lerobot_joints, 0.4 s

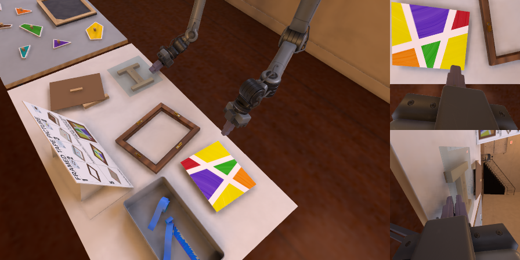R joints -4 22 -44 59 34 7 -49, 449 -280 27, 92 0 -40, 40 0 92, 7. L joints -2 -3 23 95 -28 -71 -4, 477 329 149, 37 -5 -93, -15 -99 0, 0. Torso joints 618. Base. Camera 968 700 960, -39 -45 -80, -79 61 4
{"right_j1.pos": -3.9, "right_j2.pos": 22.3, "right_j3.pos": -43.6, "right_j4.pos": 59.3, "right_j5.pos": 34.0, "right_j6.pos": 7.3, "right_j7.pos": -48.9, "right_grip.pos": 8, "left_j1.pos": -1.5, "left_j2.pos": -3.3, "left_j3.pos": 22.6, "left_j4.pos": 94.5, "left_j5.pos": -27.6, "left_j6.pos": -71.0, "left_j7.pos": -3.8, "left_grip.pos": 0, "t1.pos": 617.6, "forward.pos": 0.0, "left.pos": 0.0, "turn_left.pos": 0.0}

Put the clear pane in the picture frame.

{"right_j1.pos": -7.5, "right_j2.pos": 27.7, "right_j3.pos": -43.5, "right_j4.pos": 71.9, "right_j5.pos": 33.6, "right_j6.pos": -0.3, "right_j7.pos": -50.7, "right_grip.pos": 0, "left_j1.pos": -1.7, "left_j2.pos": -3.4, "left_j3.pos": 22.6, "left_j4.pos": 94.7, "left_j5.pos": -27.6, "left_j6.pos": -71.0, "left_j7.pos": -3.8, "left_grip.pos": 0, "t1.pos": 617.5, "forward.pos": 0.1, "left.pos": 0.0, "turn_left.pos": 0.0}
